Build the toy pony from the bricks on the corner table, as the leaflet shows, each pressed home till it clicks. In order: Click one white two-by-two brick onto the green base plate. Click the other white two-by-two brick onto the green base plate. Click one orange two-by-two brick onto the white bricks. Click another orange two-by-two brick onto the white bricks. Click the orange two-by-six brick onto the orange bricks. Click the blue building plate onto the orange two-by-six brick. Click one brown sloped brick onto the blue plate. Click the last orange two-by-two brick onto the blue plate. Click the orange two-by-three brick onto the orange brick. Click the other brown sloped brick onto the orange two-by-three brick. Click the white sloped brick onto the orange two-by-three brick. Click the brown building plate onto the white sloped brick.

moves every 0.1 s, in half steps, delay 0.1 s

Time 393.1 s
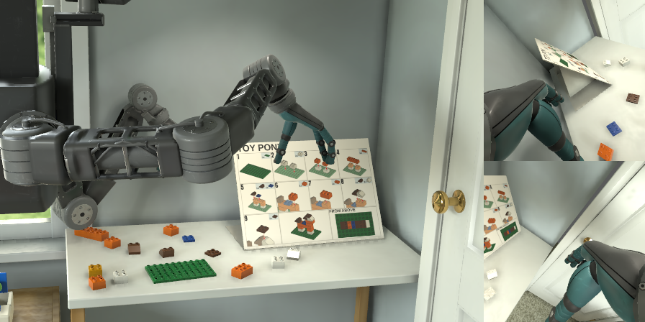C515 R536601657500600500597500524096t515488623i521606624m504606625r487607622e483574566 L459633748500600500403500475096t515512623i521394624m504394625r487393622e390658723

hold
R500496500 L500496500
R500484500e500486500 L500486500e500486500
R500470500e500468500 L500470500e497468499
R500458500e500456500 L500456500e500456500
R500448500e501452502 L500448500e507454506
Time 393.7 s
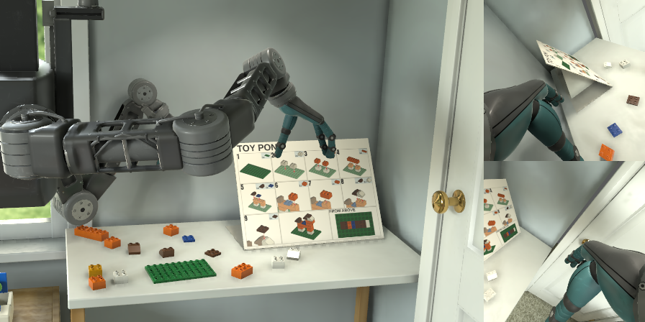C515 R536596657500600500597500524096t515488623i521606624m504606625r487607622e483570567 L459628748500600500403500475096t515512623i521394624m504394625r487393622e390655724

R500448500e501454502 L500450500e509454505
R500454500e500458500 L501456502e503458501
R500462500e500460500 L500460500e500458500
R500462500e500460500 L500460500e500458500
R500458500e500458500 L500458500e500458500
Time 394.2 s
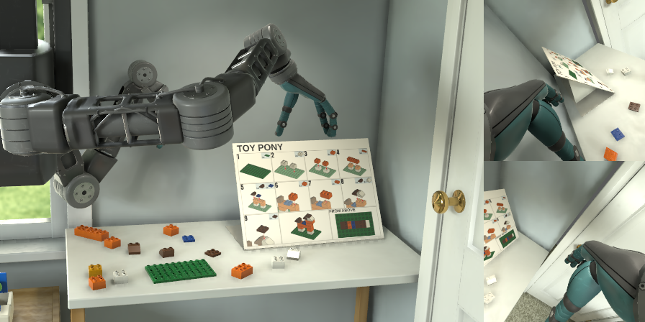C515 R536583657500600500597500524096t515488623i521606624m504606625r487607622e483558567 L459615748500600500403500475096t515512623i521394624m504394625r487393622e391643724

R500458500e500458500 L500458500e500458500
R500460500e500458500 L500460500e499458498
R500460500e500458500 L500458500e500458500
R500462500e500460500 L500462500e497460497
R500472500e501466497 L500472500e488464492
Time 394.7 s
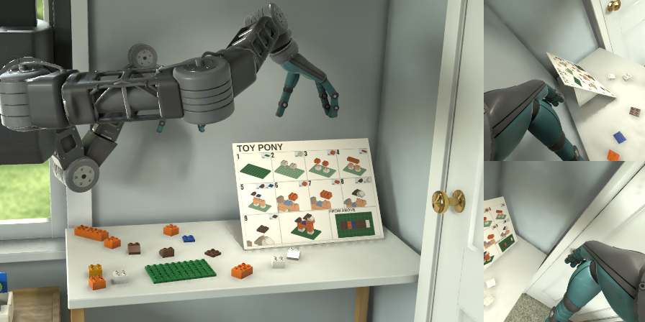C515 R536572657500600500597500524096t515488623i521606624m504606625r487607622e483547567 L459604748500600500403500475096t515512623i521394624m504394625r487393622e391632724

R500488500
hold
L500500500
hold
hold
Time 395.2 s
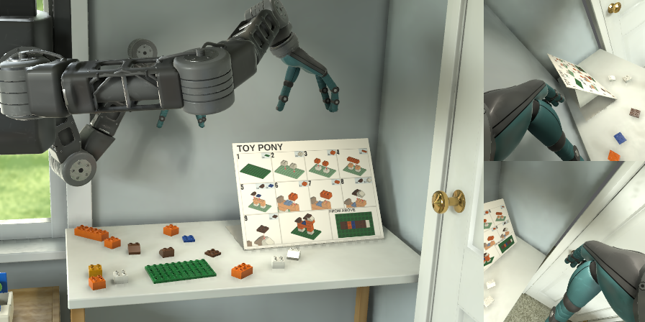C515 R536570657500600500597500524096t515488623i521606624m504606625r487607622e483543566 L459602748500600500403500475096t515512623i521394624m504394625r487393622e390627723

hold
B500500497
B501500490
B502500482
B503500475
B504500468
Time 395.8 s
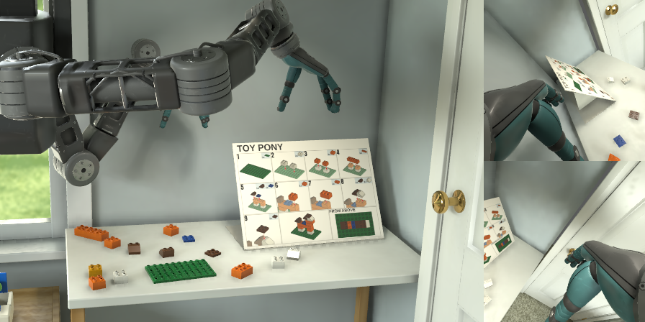C515 R537570653500600500598500522096t515488623i521606624m504606625r487607622e482543564 L462602745500600500402500478096t515512623i521394624m504394625r487393622e393627723

B505500460
B506501453
B507501447
B508501442
B508501437
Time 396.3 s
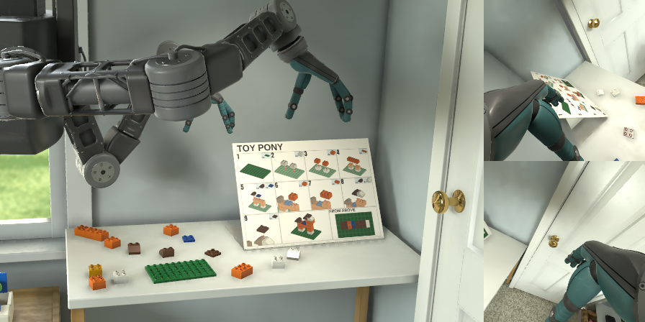C515 R540570629500600500600500506096t515488623i521606624m504606625r487607622e472543549 L481602732499600501400500493096t515512623i521394624m504394625r487393622e409627721

B509502432
B510503427
B511504423
B511504420
B511505418
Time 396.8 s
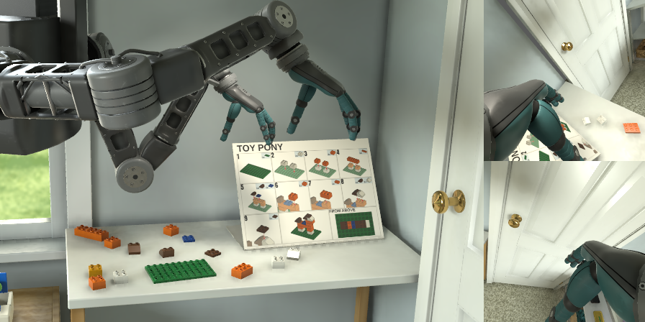C515 R538570590500600500598500480096t515488623i521606624m504606625r487607622e451543530 L507602705500600501402499519096t515512623i521394624m504394625r487393622e434627712

B510506416
B510507415
B511507415
B510508416
B509509417
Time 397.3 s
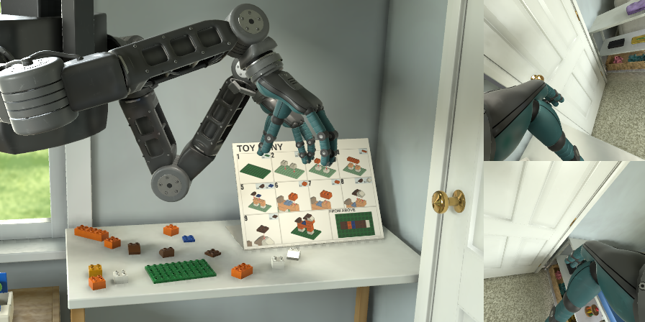C515 R522570547500600500587500451096t515488623i521606624m504606625r487607622e421543517 L528602666500600501413499549096t515512623i521394624m504394625r487393622e461627695

B508509418
B507509421
B507509424
B506508428
B504508432
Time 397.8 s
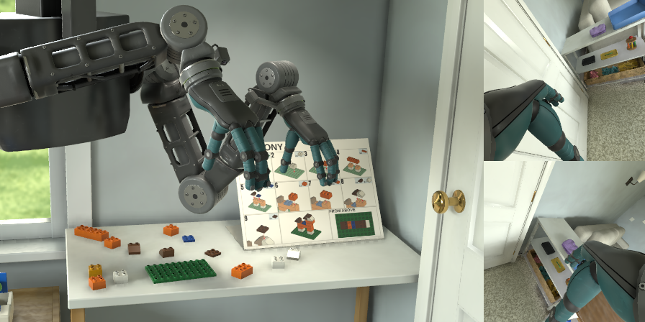C515 R494570515500600500569500427096t515488623i521606624m504606625r487607622e389543516 L535602626500600501431499572096t515512623i521394624m504394625r487393622e481627674

B503507438
B503507443
B503506449
B502505455
B501505462
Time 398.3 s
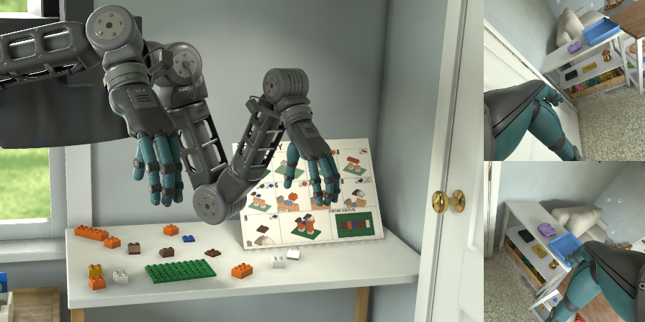C515 R468570498500600500551500414096t515488623i521606624m504606625r487607622e366543523 L533602597500600501449499586096t515512623i521394624m504394625r487393622e490627656

B501504470
B501503477
B500502484
B500501492
hold
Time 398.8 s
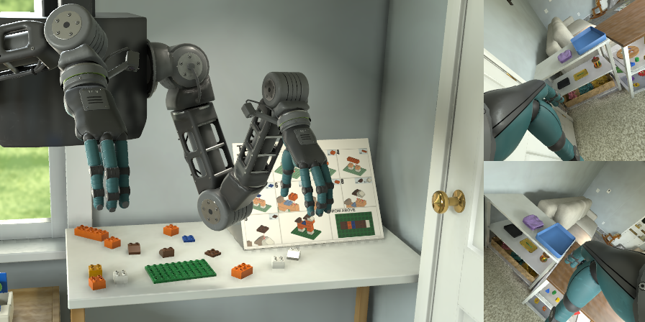C515 R454570492500600500541500409096t515488623i521606624m504606625r487607622e355543528 L529602584500600501458500591096t515512623i521394624m504394625r487393622e493627648

hold
hold
hold
hold
R500498500 L500498500
R500492500e500492500 L500492500e500492500
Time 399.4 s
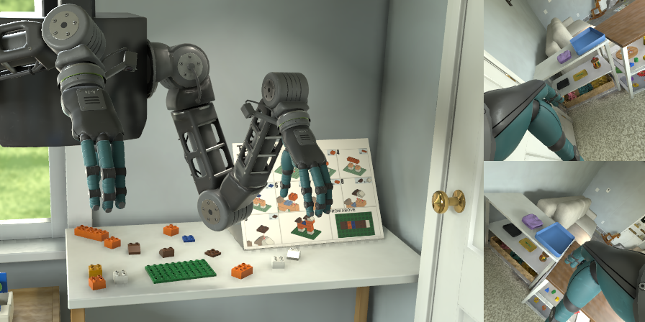C515 R453570492500600500541500409096t515488623i521606624m504606625r487607622e355543528 L529602584500600500459500591096t515512623i521394624m504394625r487393622e493627647

R500478500e500478500 L500478500e500478500
R500462500e500464500 L500464500e500464500
R500452500e500456500 L500452500e505456496
R500450500e503454501 L500448500e506454493
R500452500e502454499 L500452500e505454498
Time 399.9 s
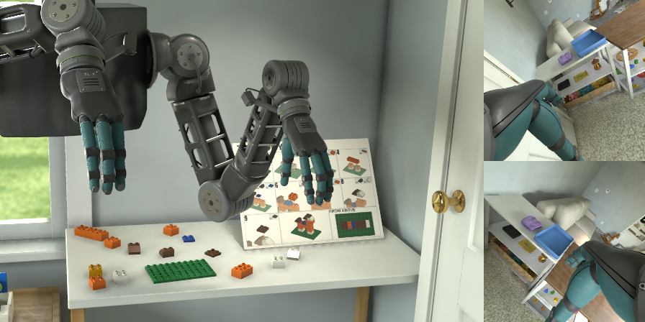C515 R453562492500600500541500409096t515488623i521606624m504606625r487607622e355536528 L529594584500600500459500591096t515512623i521394624m504394625r487393622e493620647

R500458500e500456500 L500458500e500456500
R500458500e500456500 L500458500e503456501
R500458500e500458500 L500458500e502458499
R500460500e500460500 L500460500e497460499
R500462500e500462500 L500460500e496460500
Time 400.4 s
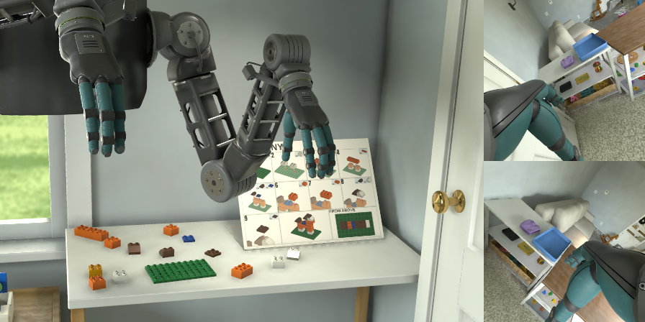C515 R453550492500600500541500409096t515488623i521606624m504606625r487607622e355524528 L529582584500600501459500591096t515512623i521394624m504394625r487393622e494608646

R500460500e500458500 L500458500e500458500
R500458500e500458500 L500458500e500458500
R500466500e498462501 L500466500e494462505
R500480500e497474499 L500480500e492472510
hold
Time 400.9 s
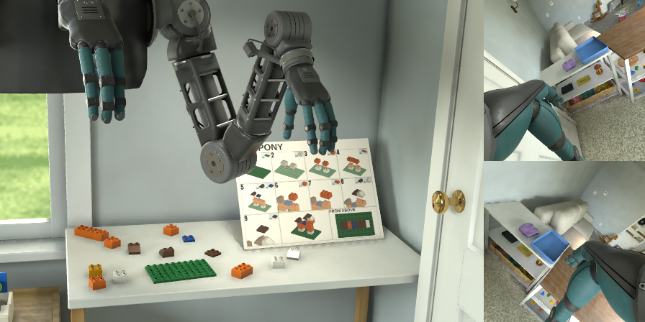C515 R453539492500600500541500409096t515488623i521606624m504606625r487607622e355513528 L529571584500600500459500591096t515512623i521394624m504394625r487393622e493598646

hold
hold
hold
hold
L500500500
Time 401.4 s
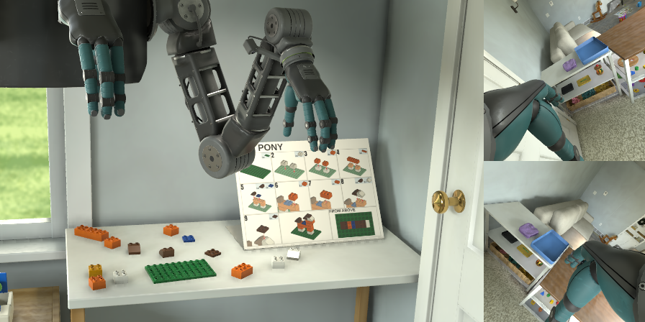C515 R453539492500600500541500409096t515488623i521606624m504606625r487607622e355512528 L529571584500600500459500591096t515512623i521394624m504394625r487393622e493596647

Li501500500r500507501
Li502500500m501500500r500533498
Lm502500500r502561474
Li502500500r502553453
Lr504527452
Lr501506475
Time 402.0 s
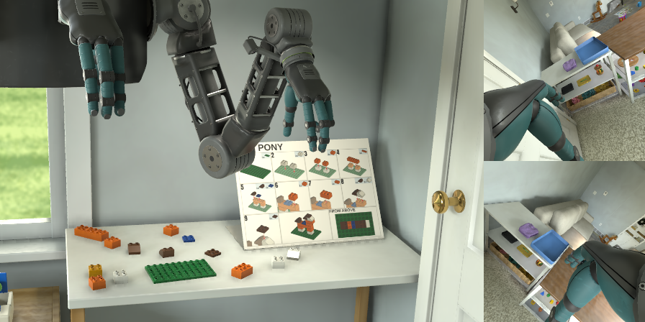C515 R453539492500600500541500409096t515488623i521606624m504606625r487607622e355512528 L529571584500600501459500591096t515512623i524395624m506394625r490458585e493596647

hold
Lr500500495
L501506506500502500500t500490501i500514501m500511500
L500516520500508500500t500488501i500515501m500512500e502504543
L499534540500518500500t500486501i500512500m500512500e505504588
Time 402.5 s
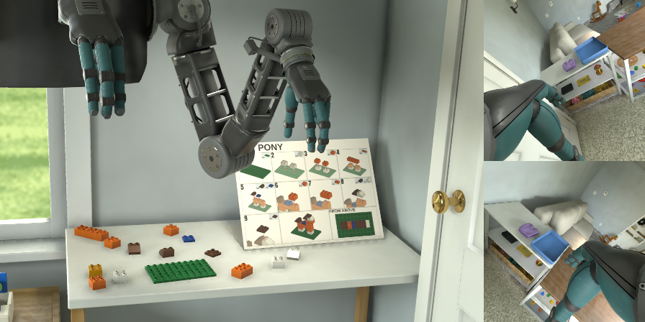C515 R453539492500600500541500409096t515488623i521606624m504606625r487607622e355512528 L529572584500600500460500592089t515506624i524404626m506400625r490460566e492596648

L499554564500530500500t500488500i500511500m500512500e499502632
L499568580500538500500t500489500i500505500m500512500e489490659
L499572584498542501500t500495500i500505500m500505500e473480653
L499570584499544503500t499500500i499500500
L499572584501542502500t500494500i500504500m500503500r500500499
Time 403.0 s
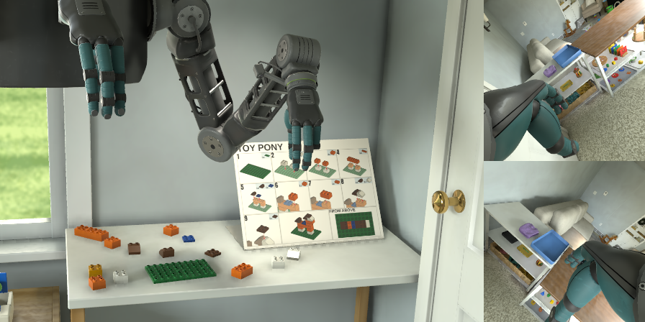C515 R453539492500600501541500409096t515488623i521606624m504606625r487607622e355512528 L528587603501600500491500600060t515491624i524416625m506415625r490460566e490595681

L499572584500542500500t500498500i500501500m500503500r501500500
L499572584500542500500t501493500i500504500m500504500r500500499
L499572584500542500500t500501500i500499500m501500500r500500501
L498572582500544500500i500499500
L499572584500544500500m500499500e474476540
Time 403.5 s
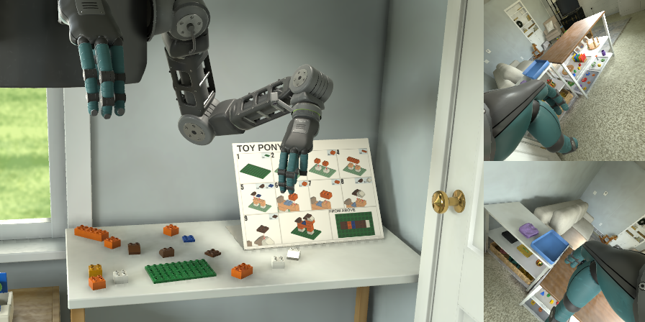C515 R453539492500600500541500409096t515488623i521606624m504606625r487607622e355512528 L528606625500600500530500595053t515487625i524418626m506418625r490460566e476589701

L499572584500544500500
L498574582500542500500
L499572584502542499500
L499572584502544499500
L499572584500544500500
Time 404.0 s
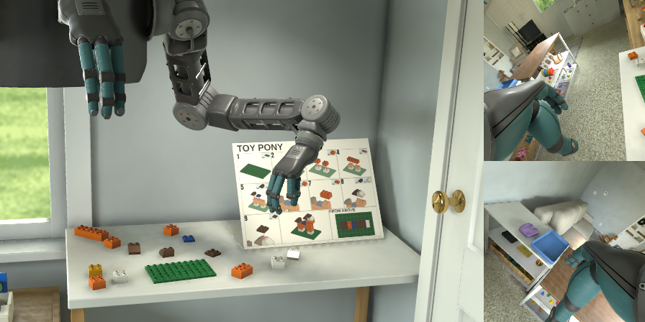C515 R453539492500600500541500409096t515488623i521606624m504606625r487607622e355512528 L527626648500600500565500576056t515489625i524418626m506418625r490460567e472582711

L499572584500544500500
L499572584501542497500
L498570582501542497500
L498572582502544499500
L501570583500544500500
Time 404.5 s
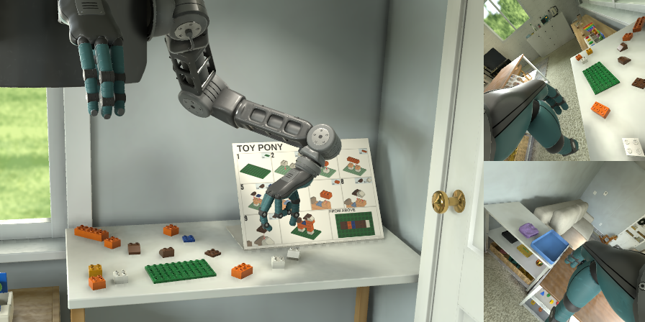C515 R453539492500600500541500409096t515488623i521606624m504606625r487607622e355512528 L527645670500600500589500545056t515489625i524418626m506418625r490460567e475575718

L501570583500542500500
L497568576502540499500
L497562561502534499500
L499550540500526500500
L500536520499516498500
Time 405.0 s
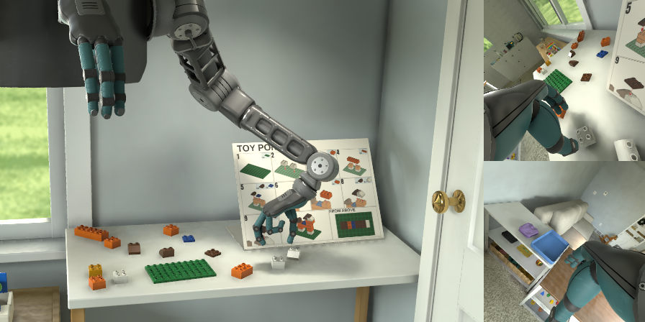C515 R453539492500600500541500409096t515488623i521606624m504606625r487607622e355512528 L526663690499600500599501511056t515489625i524418626m506418625r490460567e482571720

L501520506501508497500
L500508500
L500502500
hold
hold
L507510497500502500500
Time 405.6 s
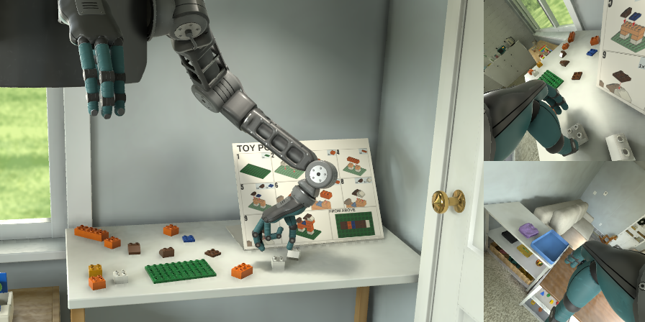C515 R453539492500600500541500409096t515488623i521606624m504606625r487607622e355512528 L526667691500600500600500505056t515489625i524418626m506418625r490460567e484572719

L514520496500504500500
L512516497
hold
hold
hold
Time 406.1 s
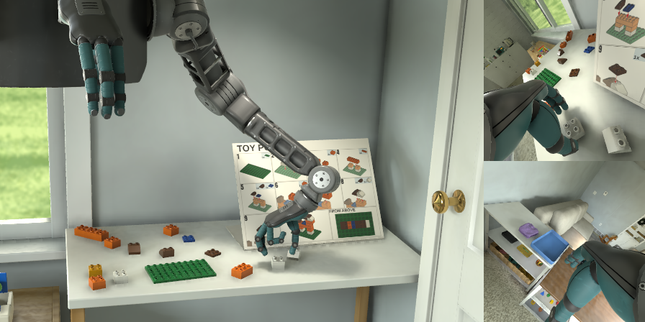C515 R453539492500600500541500409096t515488623i521606624m504606625r487607622e355512528 L528670691500600500600500504056t515489625i524418626m506418625r490460567e486573717

L500514500t500495500i500505500m500505500
L500528500
L499530498t500495500i500505500m500505500
L500522500t500496500i500505500m500505500
L500512500t500496500i500505500m500505500
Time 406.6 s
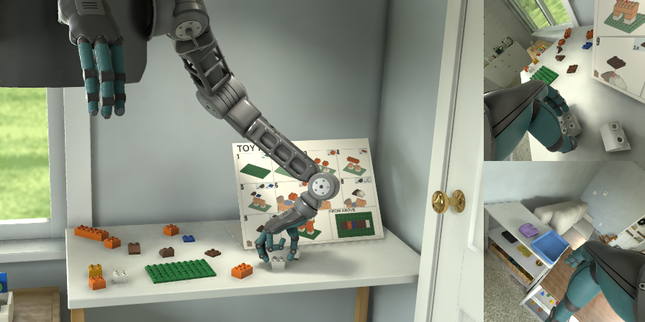C515 R453539492500600500541500409096t515488623i521606624m504606625r487607622e355512528 L528675691500600500600500504045t515484625i524423626m506423625r490460567e487575715

Lt500496500i500506500m500505500
Lt500496500i500506500m500505500
Lt500496500i500506500m500505500
Lt500495500i500506500m500505500
Lt500495500i500506500m500505500
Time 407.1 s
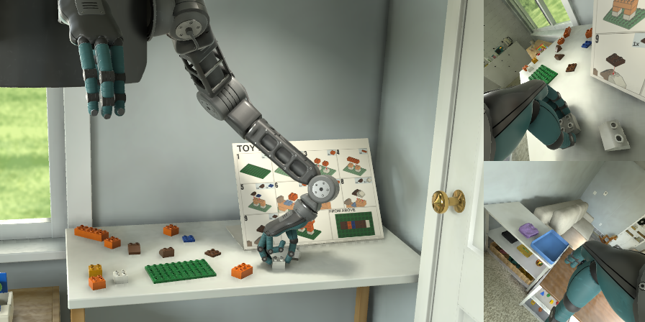C515 R453539492500600500541500409096t515488623i521606624m504606625r487607622e355512528 L528676691500600500600500504031t515478625i524432626m506432625r490460567e488576715

Lt500500499i500501500m500505500
Lt501486497i499507498m500506498r500500498
Lt502472491i498513495m500511494r500500497
Lt504461485i497518493m499516492r500500497
Lt504463486r500500497
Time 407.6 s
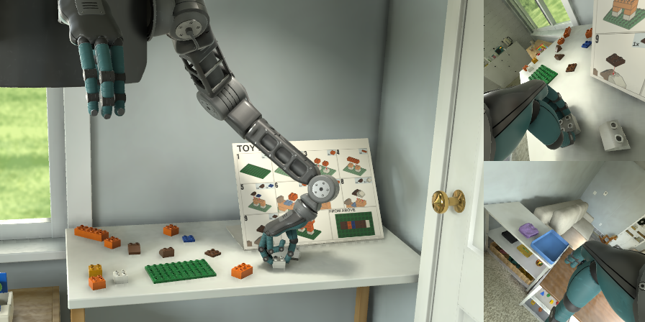C515 R453539492500600500541500409096t515488623i521606624m504606625r487607622e355512528 L528676691500600500600500504026t515476624i524435625m506435625r490460564e488576715

Li498518494r500500497
L500496500r500500497
L497476499500504500500r500500497e490494511
L490454498500512500500
L461450496500532500500r500499497
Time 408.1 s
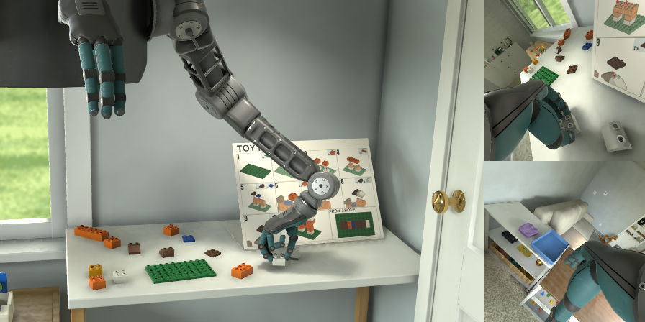C515 R453539492500600500541500409096t515488623i521606624m504606625r487607622e355512528 L528672690501600500600499501025t515475624i524435625m505435625r490460559e487575716

L431458490501552502500
L407478483501560502500
L401494481501562502500i497519493r500499499
L398502483501564502500e489478518
L399502482501564502500e495482513
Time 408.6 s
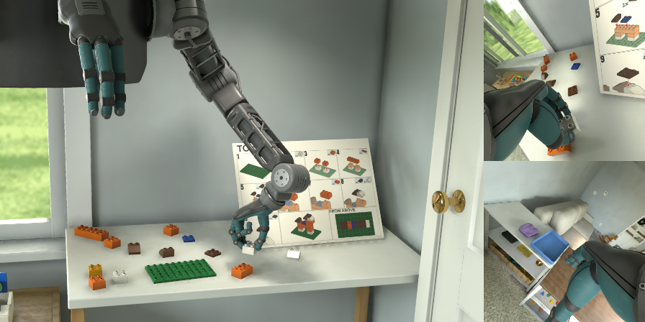C515 R453539492500600500541500409096t515488623i521606624m504606625r487607622e355512528 L507666687500600501589500454025t515475624i524435625m505435625r490458557e482566725

L399502480501562502500e502486508
L401502481500562500500e527488501
L406504482500558500500e559492489
L415504486501552502500e574500475
L439506491501538502500e554508473
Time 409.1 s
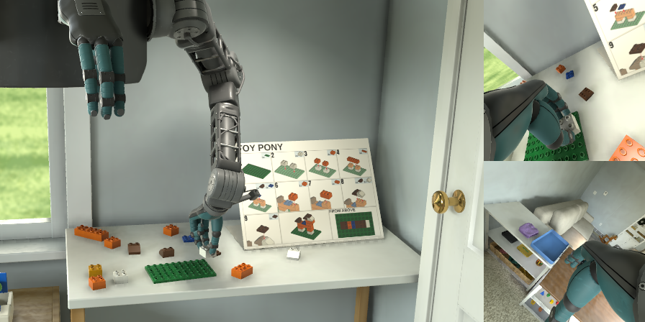C515 R453539492500600500541500409096t515488623i521606624m504606625r487607622e355512528 L481667682501600502549501413025t515475624i523435625m505435625r490458556e487563726

L463508495501520502500e528512480
L482508499501508502500e517508488
R500500500 L496506500e516502491
Le511500495
hold
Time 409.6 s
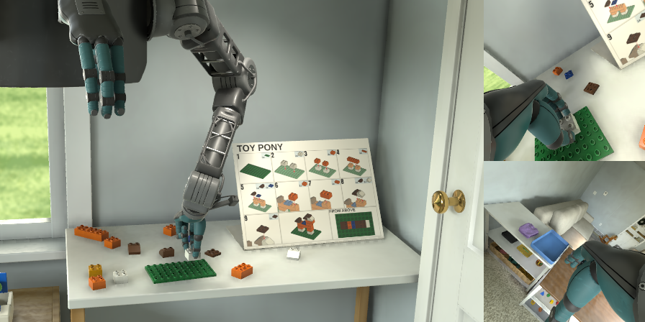C515 R453539492500600500541500409096t515488623i521606624m504606625r487607622e355512528 L474668681501600502536502407025t515475624i523435625m505435625r490458556e496565721

hold
L500500500
L500502500
L499506498e506502495
L500512496499502498500e510506489
L501514493e514508487
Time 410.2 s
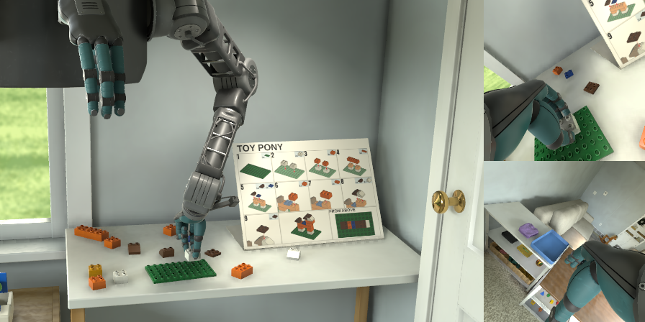C515 R453539492500600500541500409096t515488623i521606624m504606625r487607622e355512528 L474669681501600502536502407025t515475624i523435625m505435625r490458556e497565720

L500516496e512510488
L500514496500502500500
L498512496
L498508496
L500506500
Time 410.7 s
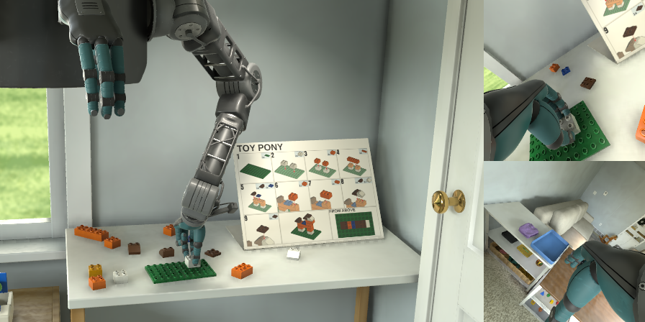C515 R453539492500600500541500409096t515488623i521606624m504606625r487607622e355512528 L474673679502600502535501406025t515475624i523435625m505435625r490458556e499568717

L500506500
L500508500
L500510500
L500512500
L500516500
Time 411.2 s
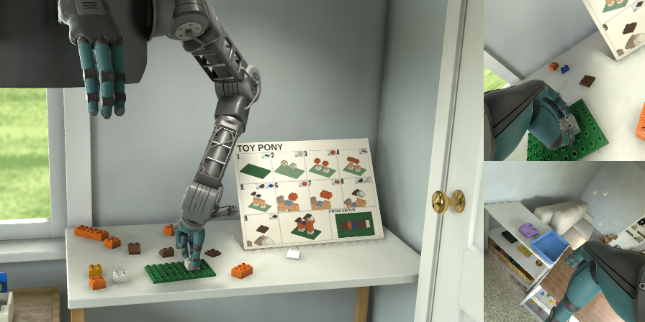C515 R453539492500600500541500409096t515488623i521606624m504606625r487607622e355512528 L474674679502600502535501406025t515475624i523435625m505435625r490458556e498569716

L500516500
hold
hold
L500506500t503472491i498514496m500512495r500499499
L500500500t501490498i500505499m500504499r500499500
L500500500t500501500i500499500m500499500r500501500
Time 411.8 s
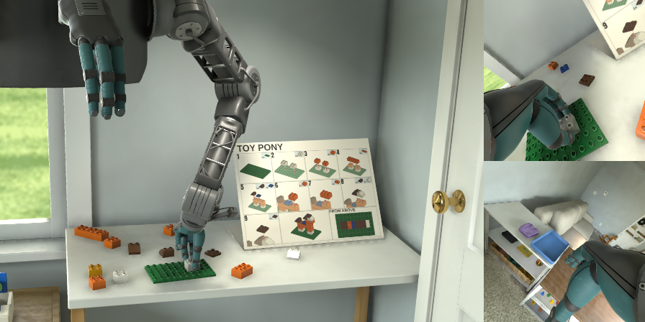C515 R453539492500600500541500409096t515488623i521606624m504606625r487607622e355512528 L474675679502600502535501406025t515475624i523435625m505435625r490457556e498569716

L500498500t500503500i500497500m500497500r500501501
L500484500t500504500i500495500m500496500
L495466498t500514500i500483500m500483500r500501504
L473454490499502498500t500512500i500486500m500486500r500501505
L446452478498504501500t500507500r500502506e481502507
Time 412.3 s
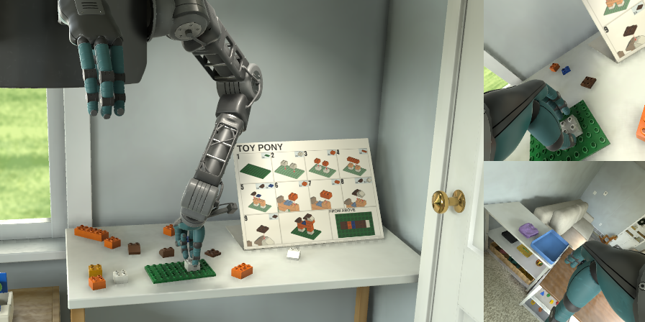C515 R453539492500600500541500409096t515488623i521606624m504606625r487607622e355512528 L474671679502600502535501406041t515482624i523426626m506427625r490458558e499567717

L424466469498504501500r500501505e462524498
L414484462500504500500m501500500r500500504e448542488
L409494460500504500500e443552480
L407494461498504501500e441550477
L410494462498504501500t500499500e440546475
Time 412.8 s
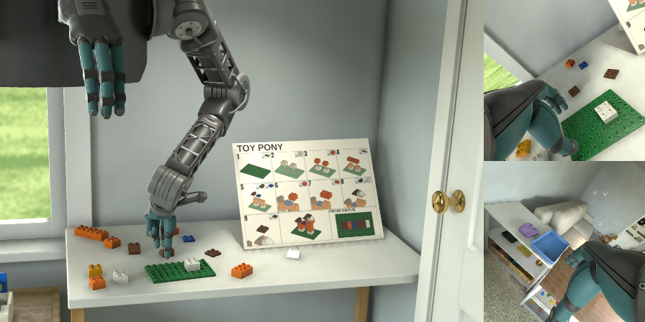C515 R453539492500600500541500409096t515488623i521606624m504606625r487607622e355512528 L454664671502600501531500405057t515489624i523417626m506418625r490460565e490574716

L413496463500504500500e438542471
L423504467e445536470
L438510476499502503500e457528473
L465516485
L487518495500502500500
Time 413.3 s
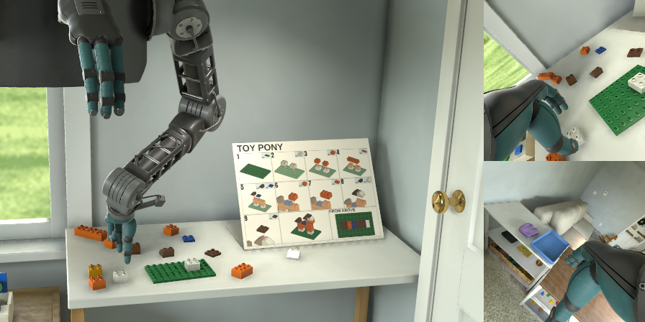C515 R453539492500600500541500409096t515488623i521606624m504606625r487607622e355512528 L433664662501600500528500404056t515489624i523417626m507418625r490459566e475584708

L497512499
L500504500
hold
hold
L502512499t500495500i500505500m500505500
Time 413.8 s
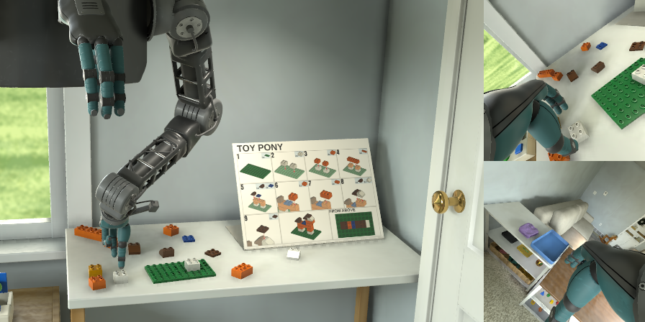C515 R453539492500600500541500409096t515488623i521606624m504606625r487607622e355512528 L431667661501600500528500404056t515489624i523417626m507418625r490459566e474586707

L502526499
L502536499500498500500t500495500i500505500m500505500
L501540497t500496500i500505500m500505500
L501534497t500496500i500505500m500505500
L500522500t500496500i500506500m500505500
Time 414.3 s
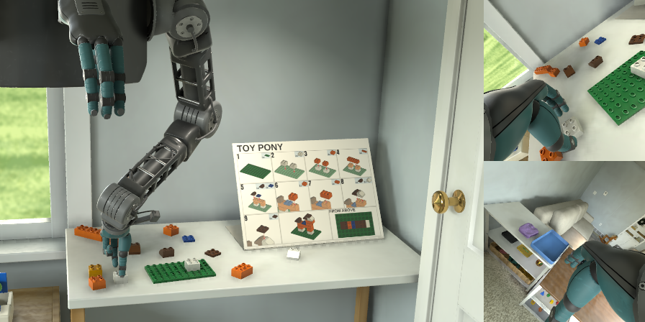C515 R453539492500600500541500409096t515488623i521606624m504606625r487607622e355512528 L432674661502600500528500404044t515483625i523424626m507424625r490459566e473588704

Lt500496500i500506500m500505500
L500502500t500496500i500506500m500505500
Lt500495500i500506500m500505500
Lt500495500i500506500m500505500
Lt500500499i500501500m500505500
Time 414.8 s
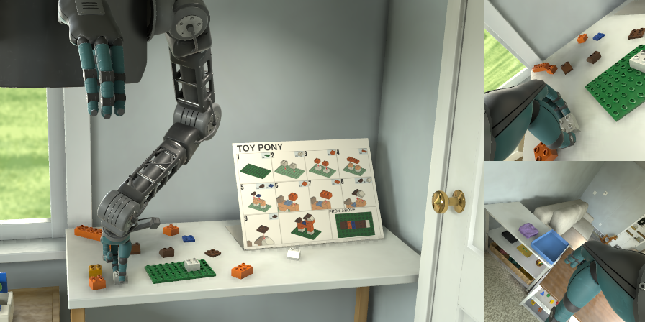C515 R453539492500600500541500409096t515488623i521606624m504606625r487607622e355512528 L432677661501600500528500404030t515477625i523433626m507432625r490459566e473588703

Lt501492498i500504499m500503499
Lt502477493i499511496m499508496r500500498
Lt503464487i498517494m499513493r500500497
Lt504463486i497518493m499515493r500500497
Lm499516493r500500497
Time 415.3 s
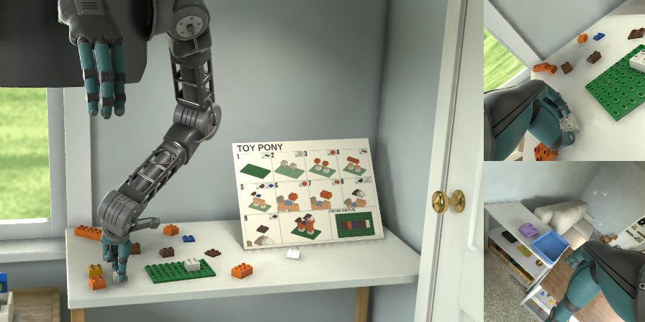C515 R453539492500600500541500409096t515488623i521606624m504606625r487607622e355512528 L432677661501600500528500404026t515475624i524435625m506434625r490459564e473588703

L500496500r500500497
L501476502r500500497e499492512
L507452506i498519493r500500497e506484523
L534442517500496500500e527472536
L563448528502494499500r500499498e549460544
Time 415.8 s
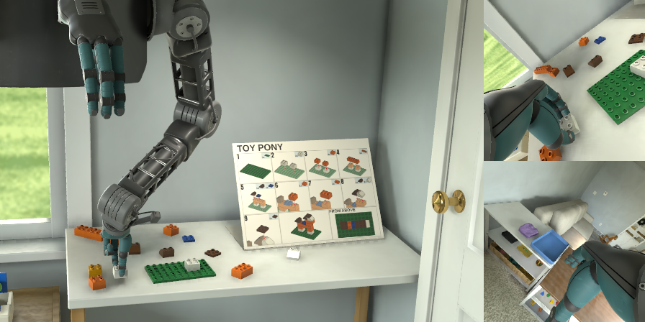C515 R453539492500600500541500409096t515488623i521606624m504606625r487607622e355512528 L432671661501600500528500404025t515475624i523435625m506434625r490459559e474587706

L586468540502492499500e561450542
L593492545502492499500e565448536
L590514542502494499500r500499499e556456525
L575528534502494499500e542470514
L544534519e520488504
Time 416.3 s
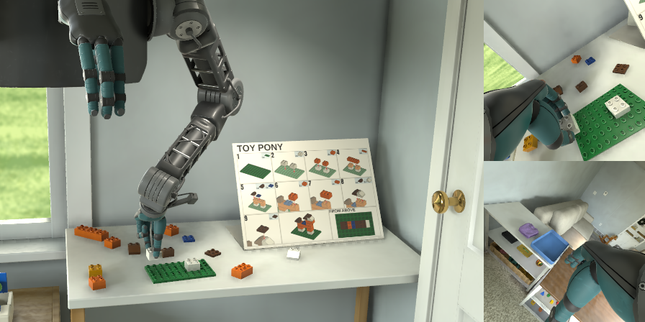C515 R453539492500600500541500409096t515488623i521606624m504606625r487607622e355512528 L453665671502600501534501406025t515475624i523435625m506434625r490458557e488575716

L517532508
L501522502
L500512500
hold
hold
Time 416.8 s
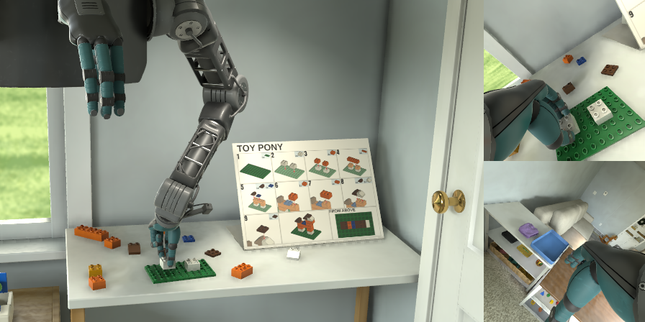C515 R453539492500600500541500409096t515488623i521606624m504606625r487607622e355512528 L459672674502600502536501407025t515475624i523435625m506434625r490458556e490574715

hold
L500504500
L500508500498502501500
L499508498
L500506500500502500500
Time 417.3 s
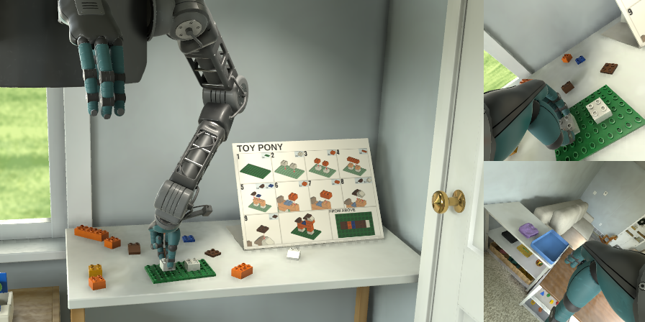C515 R453539492500600500541500409096t515488623i521606624m504606625r487607622e355512528 L459673674501600501535500406025t515475624i523435625m506434625r490458556e490574715

L500508500
L500508500
L502510499
L502514499
L502518499
